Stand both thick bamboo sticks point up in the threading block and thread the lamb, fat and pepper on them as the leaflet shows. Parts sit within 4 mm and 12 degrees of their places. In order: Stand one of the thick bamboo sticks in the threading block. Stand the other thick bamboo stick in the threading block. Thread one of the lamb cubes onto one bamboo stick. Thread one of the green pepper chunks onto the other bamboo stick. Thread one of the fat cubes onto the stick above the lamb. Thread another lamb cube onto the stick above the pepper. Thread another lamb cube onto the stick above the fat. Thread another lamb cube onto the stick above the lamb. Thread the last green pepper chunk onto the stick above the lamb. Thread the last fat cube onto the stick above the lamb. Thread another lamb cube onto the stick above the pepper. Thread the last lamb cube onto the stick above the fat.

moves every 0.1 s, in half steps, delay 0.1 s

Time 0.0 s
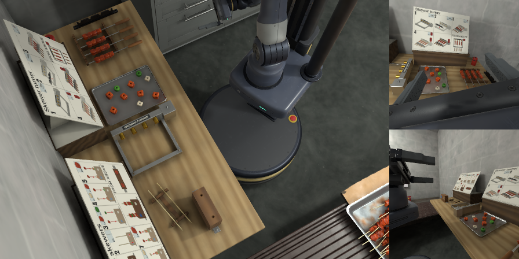C567 R504832513405507470470457585110e567747504

hold
B501505500
B505516500
B510531500
R502498493 B513544500
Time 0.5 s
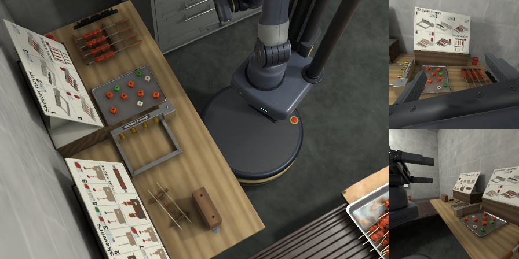C567 R506832510405507470470458585110e569747502

B515551500
B515552500
B514548500
R500500500 B511537500
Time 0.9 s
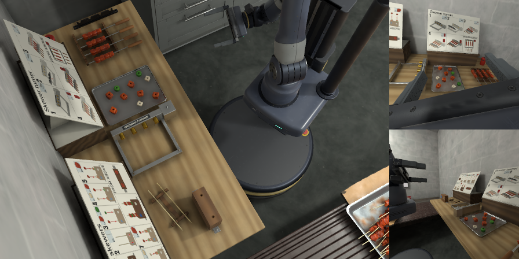C567 R518832493405507470470457585110e581747484

B507523500
hold
hold
hold
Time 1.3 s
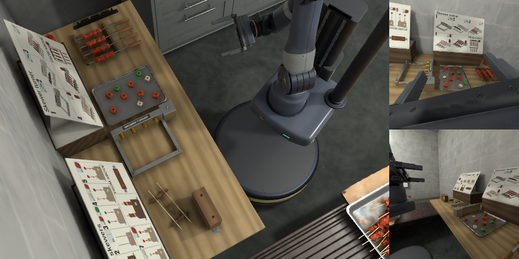C567 R525832483405507470470457585110e588747475

hold
hold
hold
R499504483502496499460
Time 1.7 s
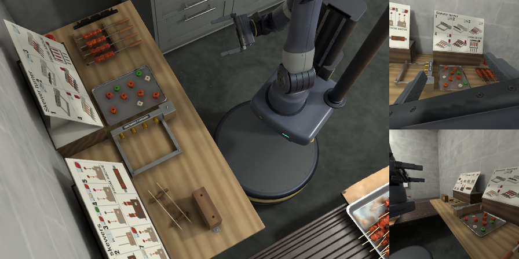C567 R525832484405507470470457585110e588747475

R496510464502492496500
R494514443505484491500
R492518426510476487500
R494518427514472486500
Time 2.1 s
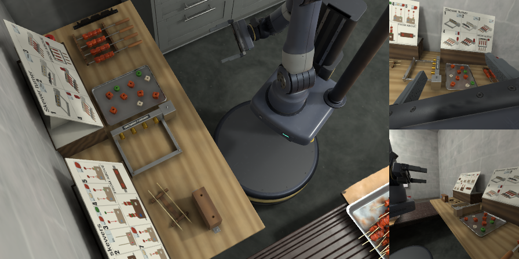C567 R524834475408513462460457581110e587747473

R496516436516472484500
R495514444517474480500
R496512449520476478500
R497510456522480476500
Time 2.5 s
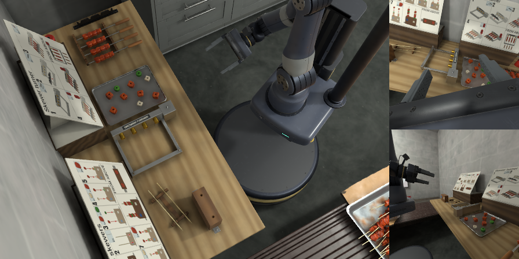C567 R522838461421530447439455565085e587744462

R498510457524486475500
R497510459525492477500
R497510459529498478500
R496510461530504483500
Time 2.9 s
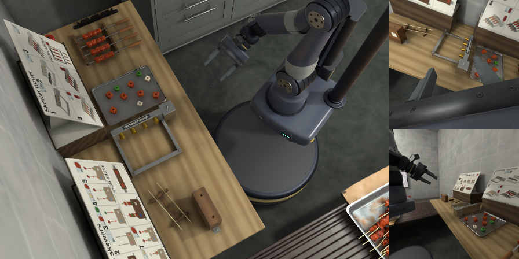C567 R521840452434553448425457551070e596743447

R499508462530510486500
R498508463529514491500
R496508461527514498500
R496510461524510504500
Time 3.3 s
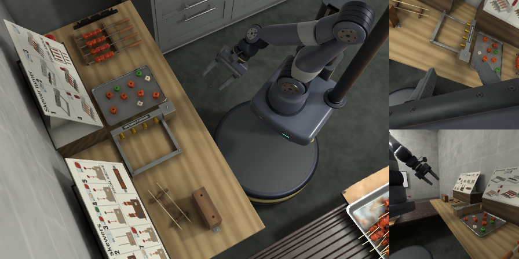C567 R520842444436569467425453546070e614745439

R495510457521506506500
R495512444518494506500
R495516431515480503500
R492518426513472497500
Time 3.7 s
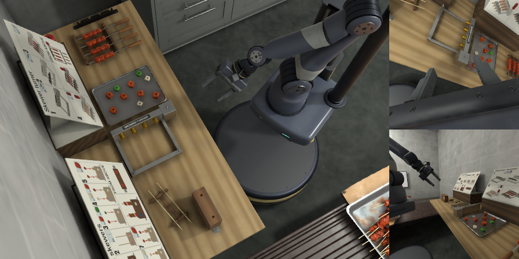C567 R520844435433571478427444540070e622747447

R493518423512468493500
R493520417514466491500
R493520414514464491500
R492522410512464493500
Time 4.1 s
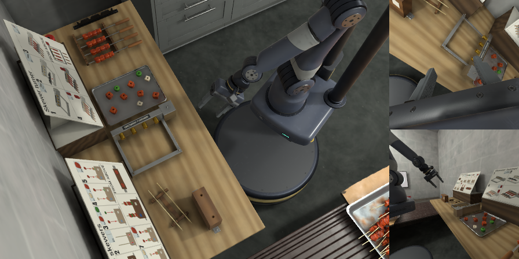C567 R518849419442576471419444517070e609744451

R493522407513466494500
R492524400515466496500
R492524394514466498500
R492526394516468500500
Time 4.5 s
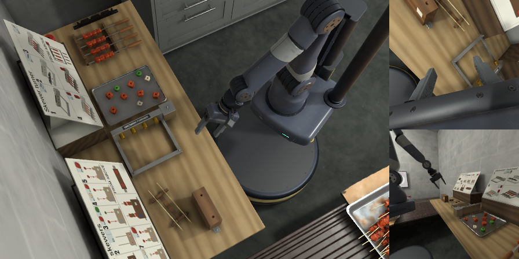C567 R515854396454582466416448486070e592743446

R492526394517470499500
R493522407520474493500
R494520419525478489500
R494520421529482491500
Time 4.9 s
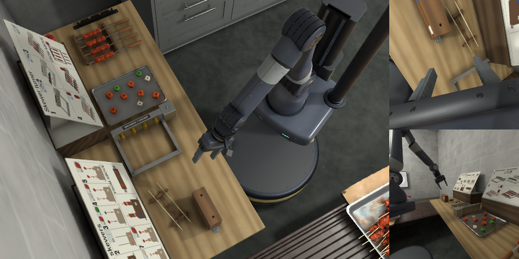C567 R513859377462587468420452464070e579746433

R494520421532486494500
R493522417533488499500
R492522413530490501500
R493522414521492503500
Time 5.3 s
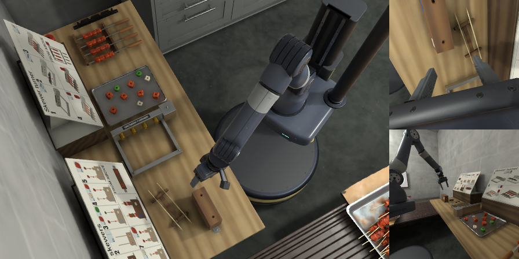C567 R511864356470595488424468444070e570752416

R493518423514494504500
R494512443
R497508466501500502500
R500502487
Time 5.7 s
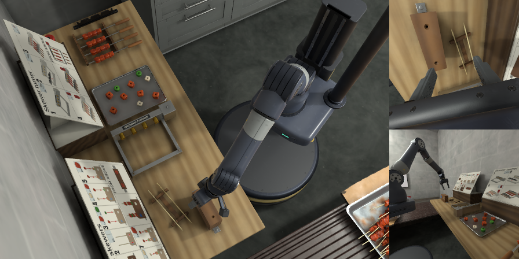C567 R509868341468595496426473439070e565761402

hold
hold
R500498503
hold
hold
R500498503
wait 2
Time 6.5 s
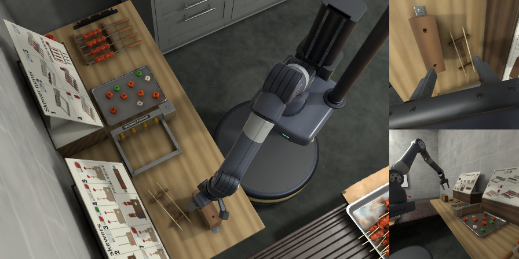C567 R509868340468595496426472439070e565762400

R491510505503500500460
R481524505507500499460
R468538506516500497460
R460546505527500495460
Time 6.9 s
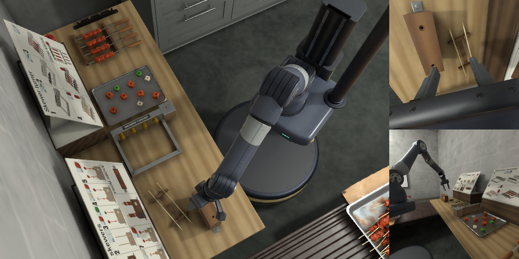C567 R506872341469595500426475438053e563764399

R458552506533498496464
R458554506536498496500
R460554508536500496500
R461554509536500496500
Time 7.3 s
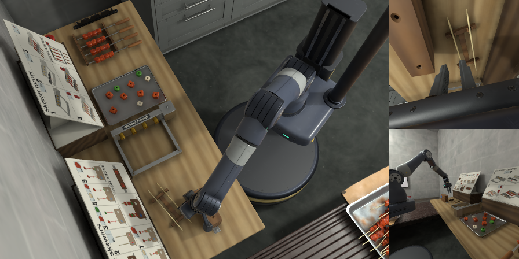C567 R497883342473593523426495433017e554779388

R462556514533500496500
R464556517529500497500
R470558523520500499500
R476552525507498499500
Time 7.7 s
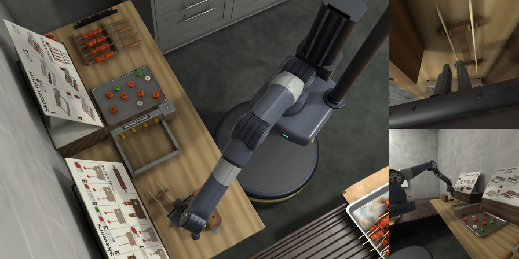C567 R489896345476586545426513434013e546800379

R485540523
R491530518500500500500
R495522512
R493518511
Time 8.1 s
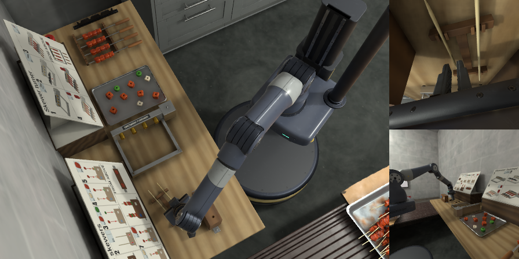C567 R486904349476585546426515434013e543806378

hold
hold
R501498502
hold
R501500502500500500487
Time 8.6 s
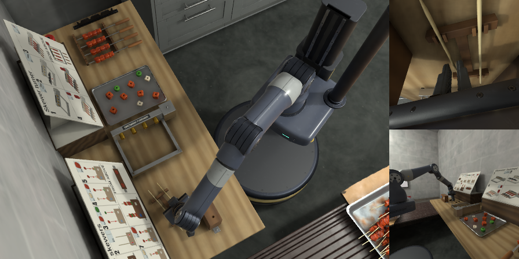C567 R486906350476585546426515434013e542808379

hold
hold
hold
R500494503
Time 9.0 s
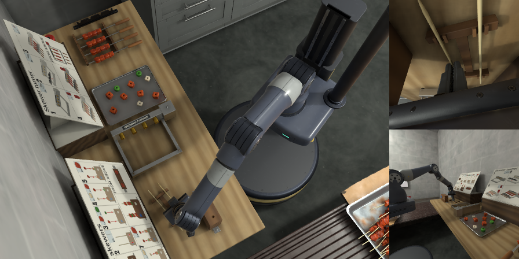C567 R486906350476585546426515434003e542808379

R500480503
R501462502
R504436502497502500500
R507418502494504500500
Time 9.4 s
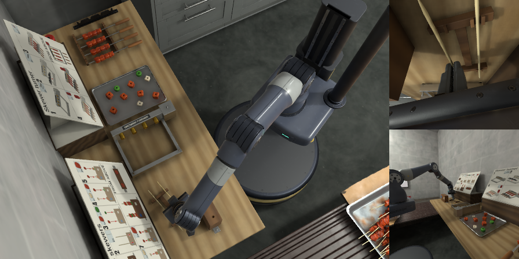C567 R486902350476585546426515434003e543805379

R508422504485508497500
R510436502474514493500
R508454504468516493500
R507462502466518494500
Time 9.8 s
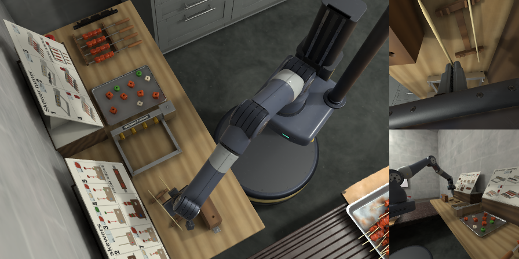C567 R487887350480591537422509438003e545791385

R507466502466518494500
R510464502465516493500
R511466504467516491500
R511466501467518491500
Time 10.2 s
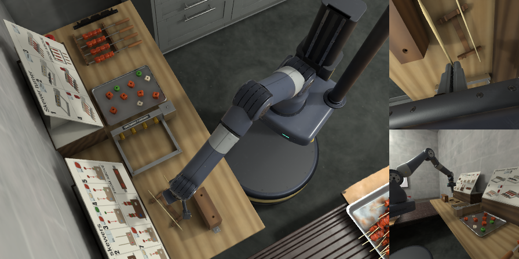C567 R489879350488599513414496449003e546778395

R511468501468518493500
R513468503468516493500
R515468503466516494500
R515466503466518494500
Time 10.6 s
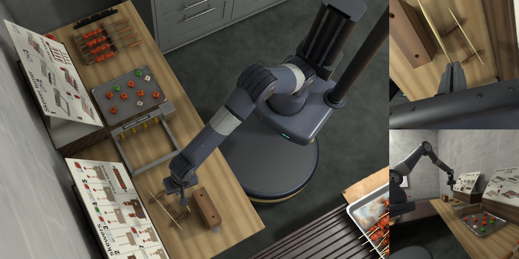C567 R492872350493599490408490462003e548769404

R517468504465518493500
R518470503467516491500
R521470503468516493500
R523470502466518494500
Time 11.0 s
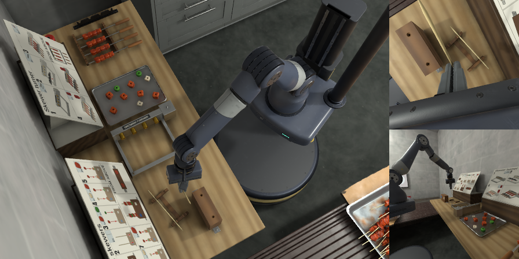C567 R495866351495594466403486478003e552762413

R522472505466518494500
R524476504467516491500
R525478502468514493500
R527480504469514494500
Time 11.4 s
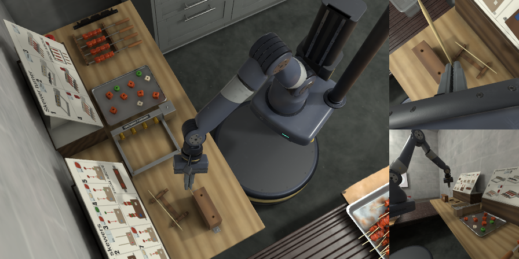C567 R501860351493583445401487494003e557756420

R527482504471514493500
R525484502471514493500
R523488502475514495500
R524490504475512495500
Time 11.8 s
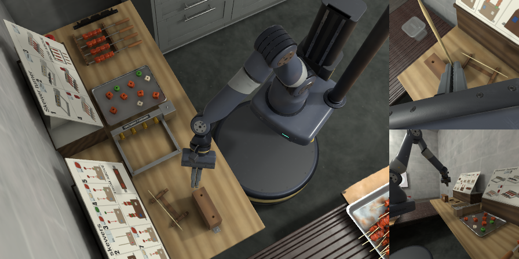C567 R506857351489570429401491507003e560753424

R527490504475512495500
R528490502475512495500
R537494503478512495500
R541500505481510495500
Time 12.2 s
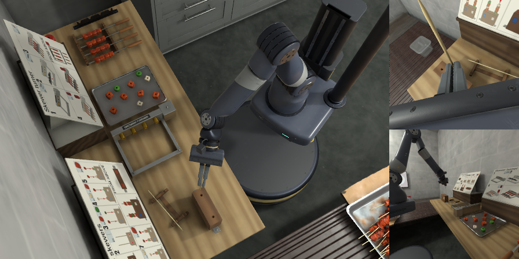C567 R511855352485558420401496516003e562752426

R531508506487506497500
R515516503494504500500
R507512502
R501504502500500500500
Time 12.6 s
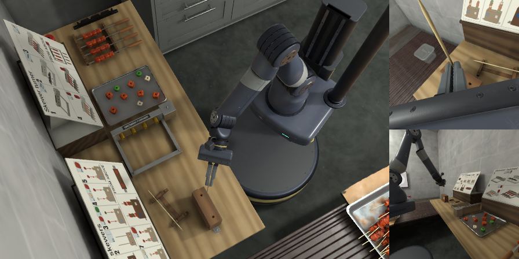C567 R518857352481550416402500522003e562753424

hold
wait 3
R502500499
hold
hold
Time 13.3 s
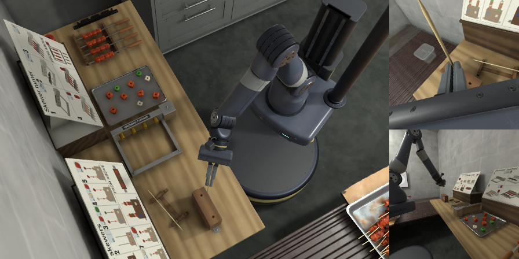C567 R518858352481550416402499522003e561753424

hold
R486500499
R473504496
R472514495
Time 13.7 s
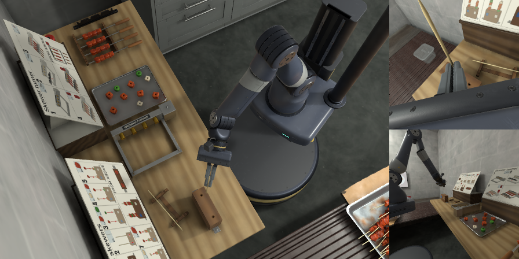C567 R517858352481550416402499522003e561753424

R479522497
R489524499
R497522500
R500522500
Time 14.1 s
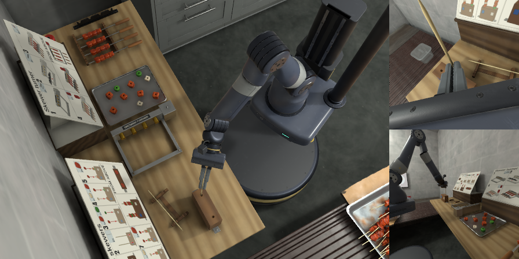C567 R512862351481551416402500522003e555757421

R501524502
R501532502
R501544502
R500550500
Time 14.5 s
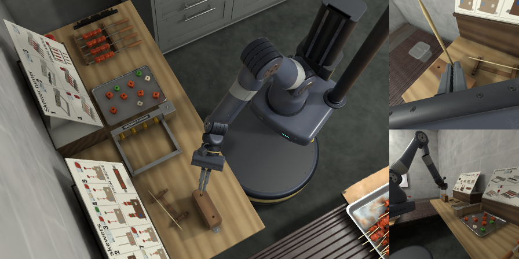C567 R512869351481550416402500522003e551760418

R498552501
R501544502
R501538502
R501526502
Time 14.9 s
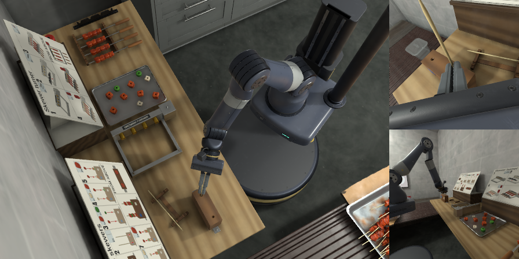C567 R512879351481550416402500522003e543768414

R501518502
R501508502
hold
hold
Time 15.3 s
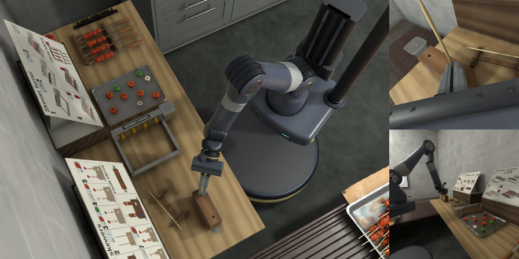C567 R512883351481550416402499522003e540771412

R500502503502500499519
hold
hold
hold
hold
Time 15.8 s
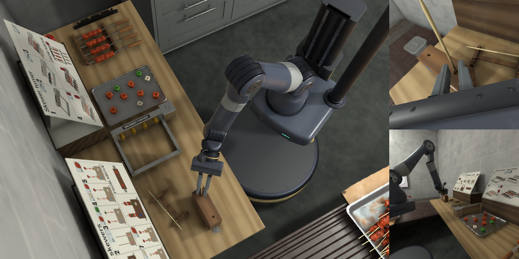C567 R512883351481551416402500522021e540771412

hold
R502496509
R505494522
R510486546
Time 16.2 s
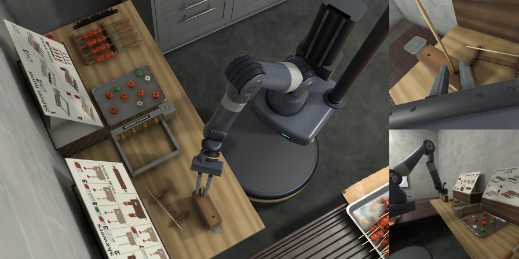C567 R512883352481551416402500522022e540771412

R516478572504498502500
R520466583511492504540
R520456574519486507540
R518448550525484511540
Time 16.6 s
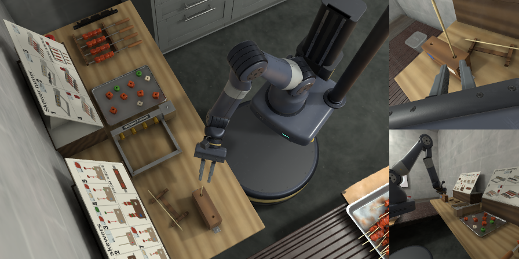C567 R516878365483554417402498519023e543764422

R514444517526484509538
R509448492525484508500
R506454482523486509500
R502456480521488509500
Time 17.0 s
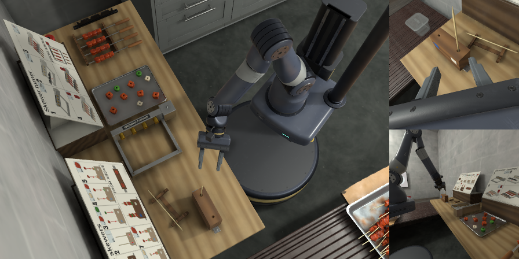C567 R519867370488567427401489506059e559752430

R503460482516490507500
R503462482516490507500
R503464482518488506500
R502464480518488506500
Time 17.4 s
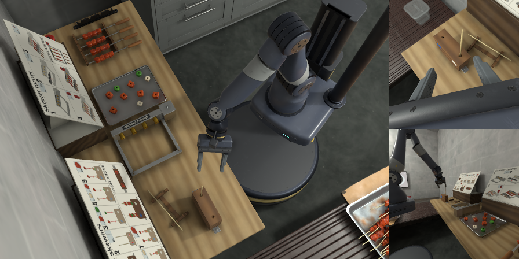C567 R519859366489576436402483496070e570748432

R500464479516490507500
R499462474519488507500
R498460470522486508500
R494464461523486509500
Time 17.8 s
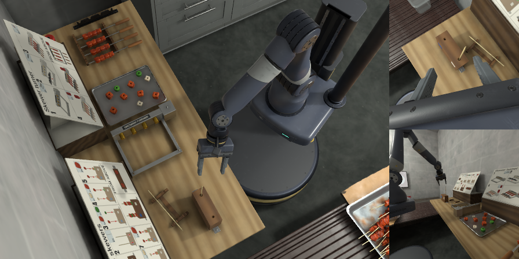C567 R519852362491583444403480486070e575746432

R489466452527484511500
R482478444527482511500
R475496442527482511500
R471516446527482511500
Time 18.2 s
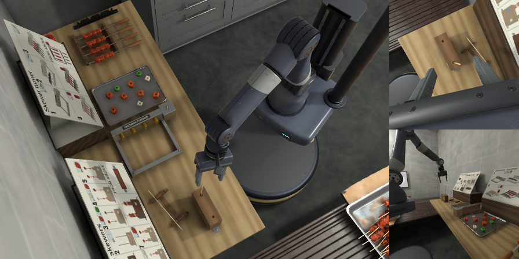C567 R516844350490592462408477468070e574748425

R467530452529482512500
R468540459529482512500
R468546462529482512500
R466550466527482511500
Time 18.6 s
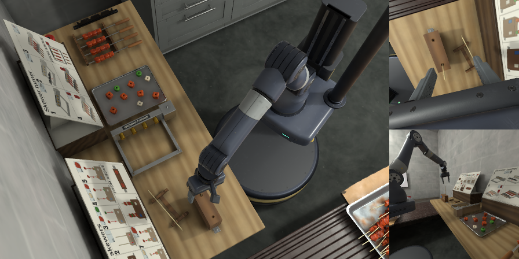C567 R509849340486597482415479451070e565756410

R467554467527482511500
R466558469525486511500
R467560467518488509500
R472550476509492505500
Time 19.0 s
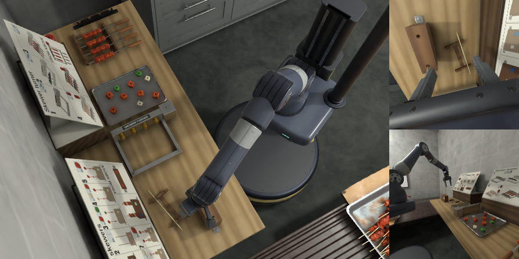C567 R502862332480598500424485437070e558769395

R482534484
R491516492
R496504498500500500500
hold
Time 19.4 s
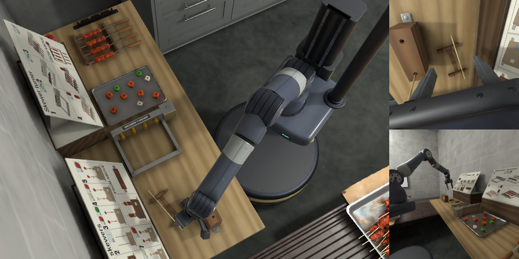C567 R497870328478598504426486434070e554778389

hold
hold
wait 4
R494510508501500502460
R486524514503502503460
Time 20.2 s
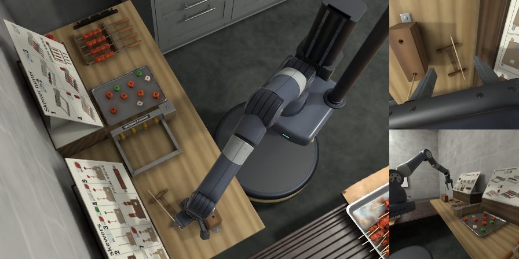C567 R497870328478597504426486434070e554778389

R475546523507504512460
R466562531514504523460
R461572535519504526461
R459572535517506527500
